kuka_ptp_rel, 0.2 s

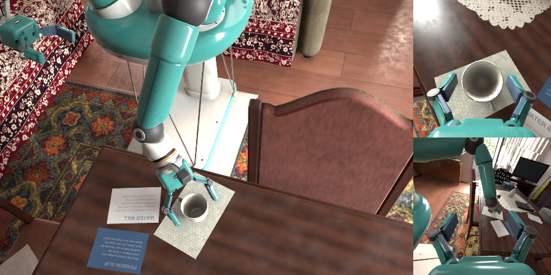R joints 10 24 125 71 68 15, 422 -48 295, 8 99 -15, 96 -4 28, 96. L joints 3 59 97 72 -52 140, 615 320 26, 44 57 -70, 79 -61 0, 95. Torso joints 514. Camera 887 525 859, -48 -25 -84, -32 94 -10

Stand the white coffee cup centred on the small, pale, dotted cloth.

L: PTP_REL {A1 -1.54, A2 -2.18, A3 2.44, A4 1.35, A5 -0.68, A6 0.08}
